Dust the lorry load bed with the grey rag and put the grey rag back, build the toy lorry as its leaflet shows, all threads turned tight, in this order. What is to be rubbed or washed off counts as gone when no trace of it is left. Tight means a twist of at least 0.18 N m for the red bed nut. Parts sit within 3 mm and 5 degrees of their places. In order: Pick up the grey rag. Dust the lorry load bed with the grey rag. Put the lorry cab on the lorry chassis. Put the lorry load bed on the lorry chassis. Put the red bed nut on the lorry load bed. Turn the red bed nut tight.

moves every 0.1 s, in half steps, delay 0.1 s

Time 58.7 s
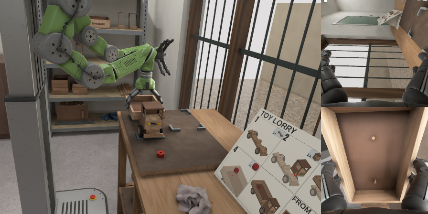C521 R484611541500600501596500527126t518416639i518583639m482583639r482417638e431562487 L514562611557500418500600499126t518597630i518403632m482402631r482598632e426561606

Rt500499499i500500501m500500501r500499500
Rt500498499i500501500m500501500r500499500
Rt500498499i500501500m500501500r500499500
Rt500498499i500501500m500501500r500499500
Rt500494495i500506497m500506497r500493497
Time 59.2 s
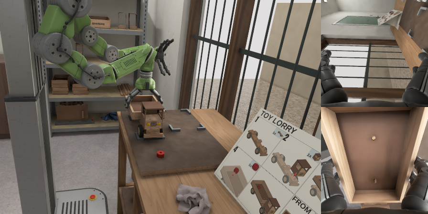C521 R484611541500600501596500527126t518413637i518586638m482587638r482412637e431561486 L514561611557500418500600499126t518597630i518403632m482402631r482598632e426561606

Rt500491492i500512493m500512493r500488493
Rt500493495i500513493m500513493r500488493
Ri500507496m500507496r500494497
R498484499t500500501i500500499m500500499r500501500
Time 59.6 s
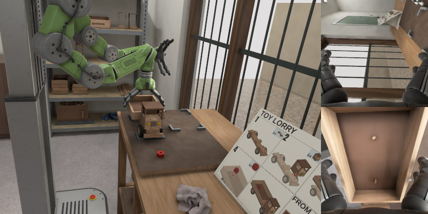C521 R484611541499600501596500527126t518405631i518599631m482599631r482401631e431561486 L514562611557500418500600499126t518597630i518403632m482402631r482598632e426561606

R498460499t500498499i500499500m500499500r500501500
R503432499500496500500t500503504i500496502m500496502r500506503
R510412499498488499500t500509508i500492505m500492505r500510506
R530410490498478499500t500512509i500487508m500487508r500513508
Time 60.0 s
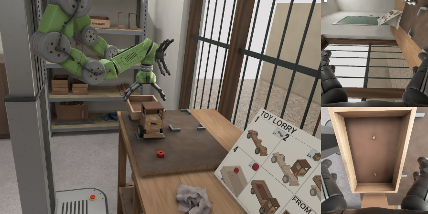C521 R485601541500600501596500529126t518405633i518596633m482596633r482404633e431558487 L514561611557499418500600499126t518597630i518403632m482402631r482598632e426561606

R551426475500466500500t500513509i500488508m500488508r500512508e533446515 Le503500499
R570450459499458502500t500512508i500489508m500489508r500512508e540456511 L499498497
R582472447500456500500t500510506i500489507m500489507r500510507e543470506 Le502498501
R585488438500454500500t500509504i500488506m500488506r500511506e546484502
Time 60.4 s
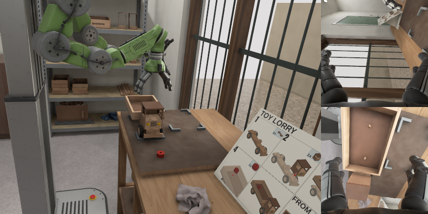C521 R497587535499600500585501552126t518421644i518582642m482582642r482419642e437548490 L514561611557499418500600499126t518597630i518403632m482402631r482598632e426560606

R581494433498452499500t500508502i500487504m500487504r500512504e546488498
R576496427499450497500i500489502m500489502r500512502e540490492
R568502420501450498500t500504500i500489500m500489500r500511500e537498485
R557510411501450498500t500503500i500489500m500489500r500511500e529506480
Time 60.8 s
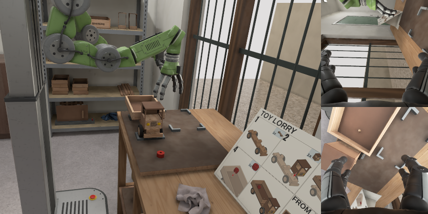C521 R514586521499600500562500579121t518431647i518567647m482567647r482433647e447544489 L514561611557500418500600499126t518597630i518403632m482402631r482598632e426560606

R548516407499450497500t500505500i500489500m500489500r500511500e520510475
R536520403499450497500t500509500i500488500m500488500r500511500e517518473 Le502492501
R529526400499452497500t500510500i500488500m500488500r500511500
R520528399499452497500t500509500i500489500m500489500r500511500
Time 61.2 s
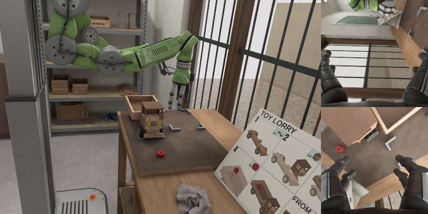C521 R524590502499600501529500596099t518438647i518554647m482554647r482446647e452546484 L514561611557500418500600499126t518597630i518403632m482402631r482598632e425561606

R511536399498450499500t500508500i500488500m500488500r500511500
R498544405498446499500t500508500i500488500m500488500r500511500
R483552410498444499500t500509500i500488500m500488500r500511500
R464558421499444497500t500510500i500488500m500488500r500512500
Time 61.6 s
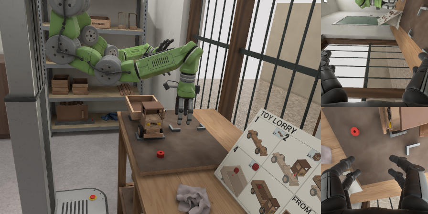C521 R526598481499600501491499600074t518449647i518540647m482540647r482459647e452553478 L514561611557500418500600499126t518597630i518403632m482402631r482598632e426560606

R449564434499444497500t500510500i500488500m500488500r500512500
R438566448498448499500t500510500i500488500m500488500r500512500
R434564459498452499500t500511500i500495500m500495500r500506500
R441556470498460499500t500512500i500495500m500495500r500506500
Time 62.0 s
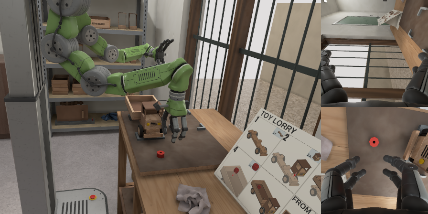C521 R515611468500600501454499589049t518461647i518526647m482526647r482472647e442563474 L514561610557500418500600500126t518597630i518403632m482402631r482598632e426560606

R452542480500470500500t500513500
R471524487500482500500t500505499i500491498m500491498r500509498
R487510494t500516495i500476491m500476491r500525491
Rt500504499i500497499m500497499r500503499
